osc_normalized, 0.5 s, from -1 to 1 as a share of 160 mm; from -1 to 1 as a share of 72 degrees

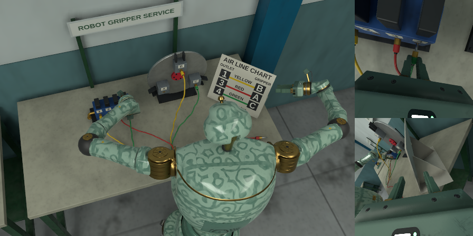R 541 -379 179, 30 88 -36, 73 -45 -50, 50. L 497 391 62, 34 7 -94, 22 -98 1, 14. Base. Camera -507 252 1647, 52 -6 -85, -7 -100 3

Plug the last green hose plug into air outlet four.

[0.000, 0.000, 0.000, 0.000, 0.000, 0.000, 0.09, 0.104, 0.022, 0.001, 0.000, 0.000, 0.000, 1.00, 0.000, 0.000, 0.000]
